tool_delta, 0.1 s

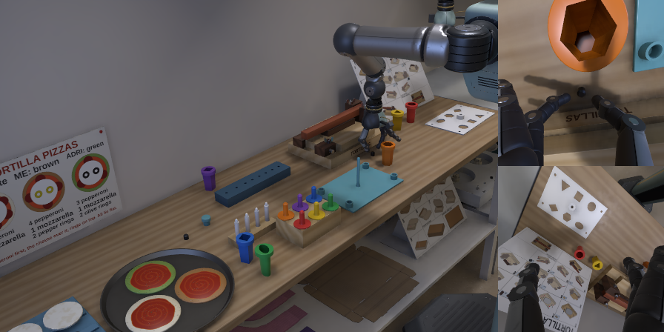R 707 628 2057, 0 100 0, -14 0 -99, 126, tips 0 -76 145, 23 103 129, 0 74 146, -23 102 129. L 398 911 1802, 1 100 1, -90 2 -43, 32, tips 0 26 145, 23 -101 131, 0 -24 147, -23 -102 129. Base. Camera 949, -4 47 88, 100 8 0

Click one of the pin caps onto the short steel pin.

R500500500500500500500t500500500i500500500m500500500r500500500 L500500508500500500501t500500500i500498498m500500500r500500500 B500500500
